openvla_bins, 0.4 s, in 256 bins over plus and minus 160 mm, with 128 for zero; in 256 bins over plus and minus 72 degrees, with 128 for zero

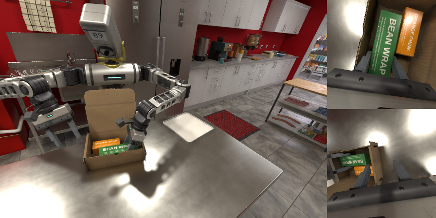R -356 112 566, 30 89 35, -90 39 -21, 60. L -162 174 661, -47 83 31, -32 -48 81, 52. Base. Camera 1495, 8 -87 -49

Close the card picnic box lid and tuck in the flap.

128 128 128 128 128 128 138 129 117 124 128 128 128 152 128 128 128
